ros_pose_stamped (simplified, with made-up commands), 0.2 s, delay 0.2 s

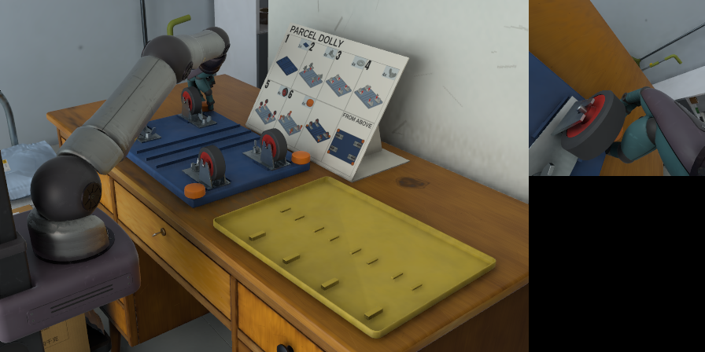R 644 490 42, 24 1 -97, 2 100 1, 41, tips 15 20 124, 24 75 126, 6 75 126, -10 43 55, -22 42 51. Base. Camera -258 -977 661, 54 71 -44, 80 -60 0
pose: {position: {x: 0.6441, y: 0.4900, z: 0.0417}, orientation: {x: 0.011, y: 0.993, z: 0.005, w: 0.119}}
gripper: {position: 0.0406}
thumb: {thumb_x: 0.0146, thumb_y: 0.0197, thumb_z: 0.1243}
index: {index_x: 0.0244, index_y: 0.0752, index_z: 0.1256}
middle: {middle_x: 0.0060, middle_y: 0.0754, middle_z: 0.1261}
ring: {ring_x: -0.0098, ring_y: 0.0430, ring_z: 0.0554}
little: {little_x: -0.0224, little_y: 0.0423, little_z: 0.0510}
base: {forward: 0.0000, left: 0.0000, turn_left: 0.000}

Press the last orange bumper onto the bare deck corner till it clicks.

pose: {position: {x: 0.6441, y: 0.4907, z: 0.0443}, orientation: {x: 0.011, y: 0.993, z: 0.005, w: 0.119}}
gripper: {position: 0.0532}
thumb: {thumb_x: 0.0146, thumb_y: 0.0128, thumb_z: 0.1243}
index: {index_x: 0.0234, index_y: 0.0807, index_z: 0.1256}
middle: {middle_x: 0.0060, middle_y: 0.0804, middle_z: 0.1250}
ring: {ring_x: -0.0097, ring_y: 0.0403, ring_z: 0.0624}
little: {little_x: -0.0221, little_y: 0.0406, little_z: 0.0548}
base: {forward: -0.0001, left: -0.0002, turn_left: 0.000}
